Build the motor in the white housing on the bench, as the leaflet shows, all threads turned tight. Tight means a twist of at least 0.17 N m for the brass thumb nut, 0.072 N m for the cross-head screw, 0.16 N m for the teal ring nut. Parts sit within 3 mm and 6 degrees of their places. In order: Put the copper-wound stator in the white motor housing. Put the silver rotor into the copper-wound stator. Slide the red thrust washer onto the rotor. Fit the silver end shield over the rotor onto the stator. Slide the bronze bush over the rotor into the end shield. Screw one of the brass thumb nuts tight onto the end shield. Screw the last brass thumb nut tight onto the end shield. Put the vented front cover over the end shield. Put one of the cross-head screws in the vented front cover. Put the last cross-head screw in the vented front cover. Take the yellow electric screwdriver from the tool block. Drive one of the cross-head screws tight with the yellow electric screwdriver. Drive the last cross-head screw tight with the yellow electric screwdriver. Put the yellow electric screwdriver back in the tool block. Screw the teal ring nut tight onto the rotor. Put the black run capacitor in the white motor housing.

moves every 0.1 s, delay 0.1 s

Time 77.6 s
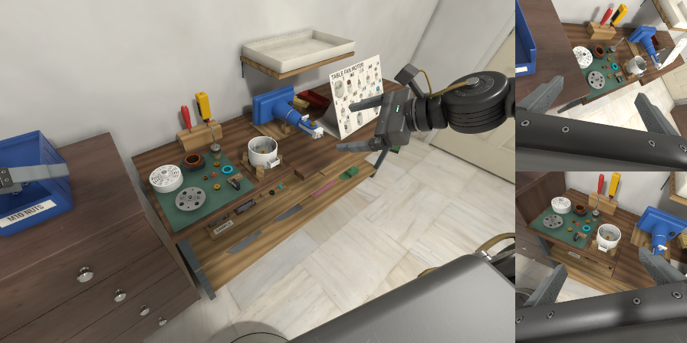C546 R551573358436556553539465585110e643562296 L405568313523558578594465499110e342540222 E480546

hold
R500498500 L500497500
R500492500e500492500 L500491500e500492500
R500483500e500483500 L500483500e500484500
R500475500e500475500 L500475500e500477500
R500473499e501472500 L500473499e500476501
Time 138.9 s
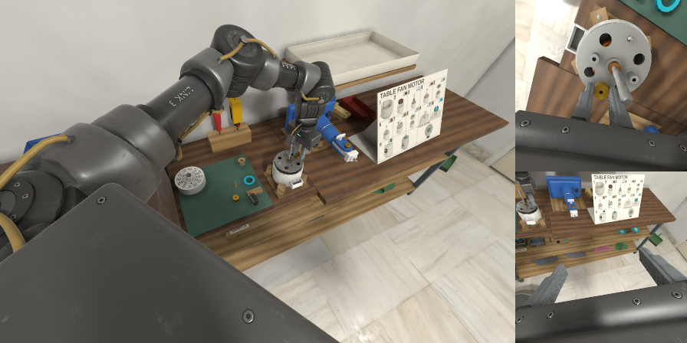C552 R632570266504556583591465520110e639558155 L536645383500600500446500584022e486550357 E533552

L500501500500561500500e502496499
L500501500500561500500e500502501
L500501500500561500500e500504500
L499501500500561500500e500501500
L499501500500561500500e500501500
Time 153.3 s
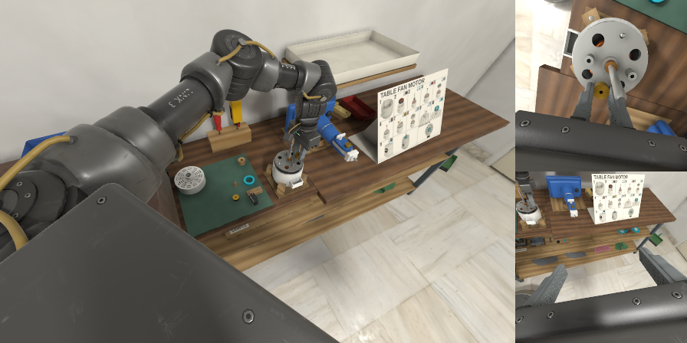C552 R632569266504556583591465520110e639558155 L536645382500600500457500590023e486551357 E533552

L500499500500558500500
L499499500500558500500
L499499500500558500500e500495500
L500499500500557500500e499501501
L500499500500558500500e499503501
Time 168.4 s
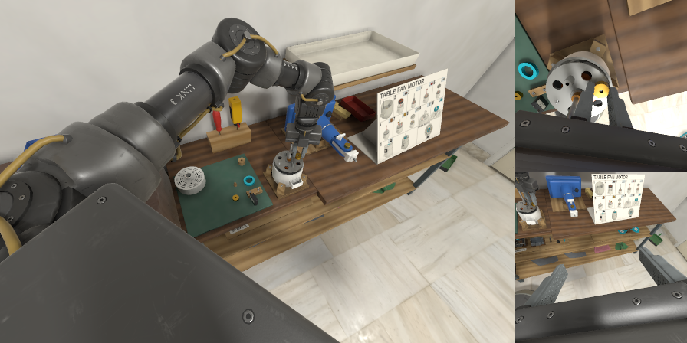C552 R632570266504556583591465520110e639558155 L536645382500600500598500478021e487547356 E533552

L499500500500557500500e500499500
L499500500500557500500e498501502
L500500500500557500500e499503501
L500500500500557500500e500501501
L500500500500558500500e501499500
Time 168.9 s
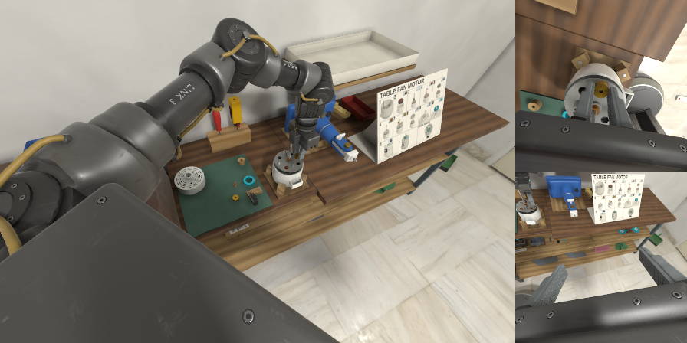C552 R632570266504556583591465520110e639558155 L536645382500600500539500408021e487547356 E533552

L500500500500558500500e500501500
L500500500500557500500
L499500500500557500500e499498501
L499500500500558500500
L500500500500559500500
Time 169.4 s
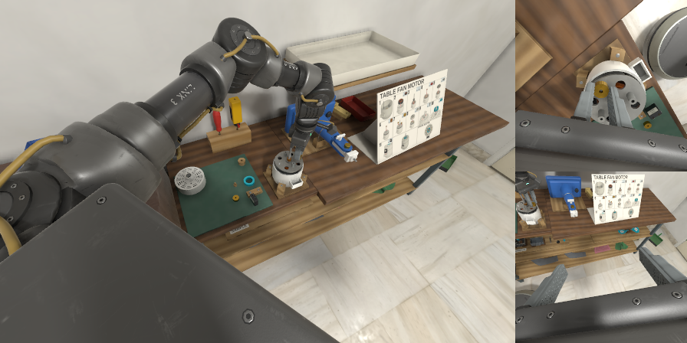C552 R632570266504556583591465520110e639559155 L536645382500600500448500415022e487547356 E533552

L500500500500559500500
L500500499500547500500
L499500500500525500500
hold
hold
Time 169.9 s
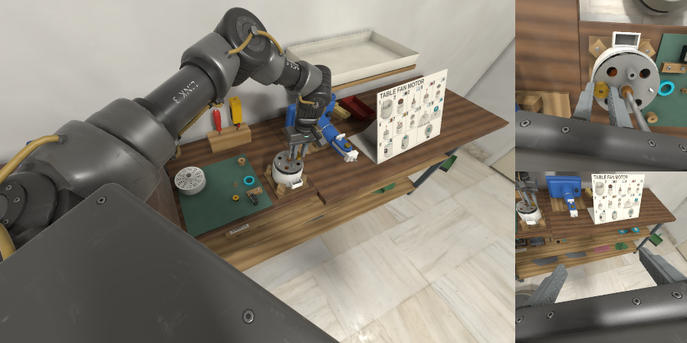C552 R632570266504556583591465520110e639559155 L536645382500600500402500478022e489543355 E533552

hold
L499500500500502500510
L499500500500501500507
hold
hold
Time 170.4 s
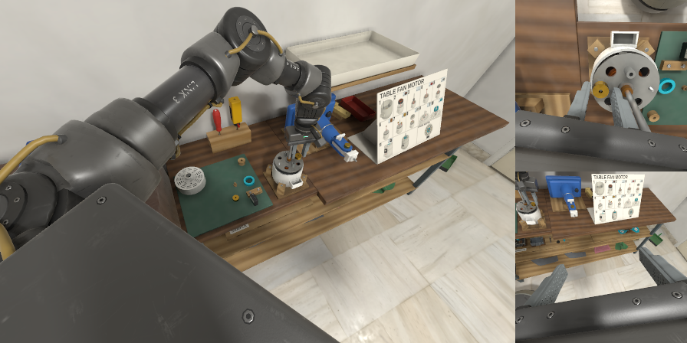C552 R632570266504556583591465520110e639559155 L536645382500600500402500479029e489543355 E533552

L501492500
L501478500
L500461500500498500500
L497449499500495500500
L494442497500487500500
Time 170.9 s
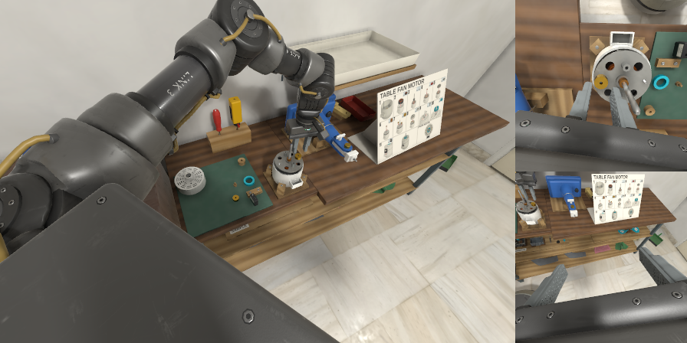C552 R632570266504556583591465520110e639559155 L536636382500600500402500478029e487537355 E533552

L490440495499476500500
L486450493499464500500
L483464493500454500500
L480483491500449501500
L480496491499447500500
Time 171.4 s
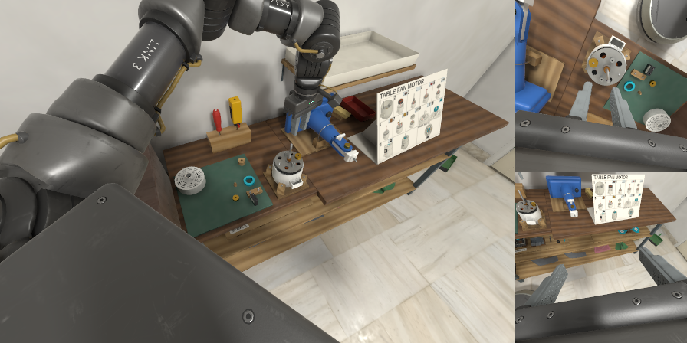C552 R632570266504556583591465520110e639559155 L530612380500600501427501432029e477522355 E533552

L480507491499447500506
L480513491500447500500
L480517491500447501500
L480518491500446500500e480515508
L480519491500446500500e480510506
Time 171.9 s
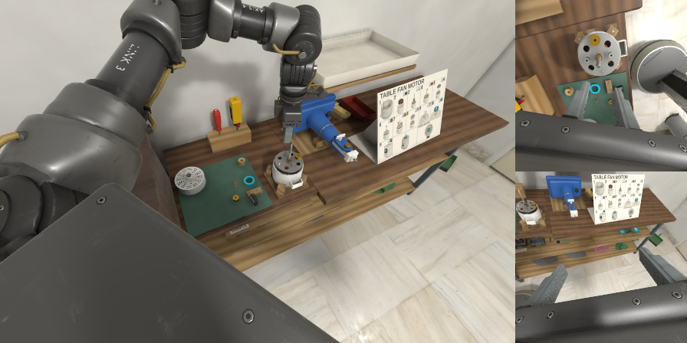C552 R632570266504556583591465520110e639559155 L520617375500600500507500400035e465527360 E533552

L480518490500446500500e481509505
L480518490499447500500e480515506
L480519490500446500500e480518506
L480519491500446500500e480517505
L480519491500447500500e483510503
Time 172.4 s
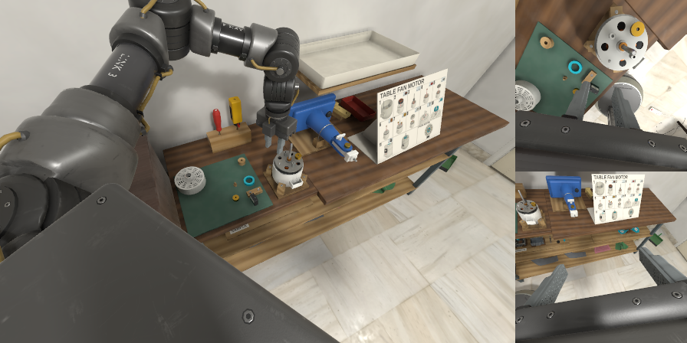C552 R632570266504556583591465520110e639558155 L511625371500600500583500444035e455534363 E533552

L481518491500447500500e484507502
L481518490500447500500
L480518490500446500500
L480518491500447500500
L480519491500446500500
